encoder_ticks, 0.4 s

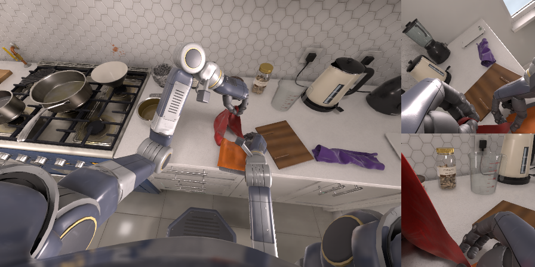R joints 33 -25 -38 117 -31 -39 63, 450 -149 477, 54 33 -78, 69 -71 17, 13, tips 16 34 123, 23 62 125, 6 62 125, -10 40 65, -21 39 59. L joints -12 48 -13 90 50 -101 -35, 457 -77 653, 2 -17 -99, -11 98 -17, 0, tips 18 -48 121, 24 -56 126, 6 -49 123, -10 -43 56, -22 -42 51. Torso joints 680. Base. Head 6 57. Camera 102 6 1050, 54 5 -84, 10 -100 0
2423,1767,1616,3374,1699,1605,2770,13,16,34,123,23,62,125,6,62,125,-10,40,65,-21,39,59,1917,2596,1903,3069,2620,898,1654,0,18,-48,121,24,-56,126,6,-49,123,-10,-43,56,-22,-42,51,680,0,0,2048,2112,2699

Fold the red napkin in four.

2423,1768,1616,3374,1699,1605,2770,6,15,38,124,24,57,125,6,56,125,-10,40,66,-21,39,60,1917,2596,1903,3069,2620,898,1654,0,17,-59,116,21,-45,121,5,-45,121,-10,-44,56,-21,-41,52,680,0,0,2048,2112,2699
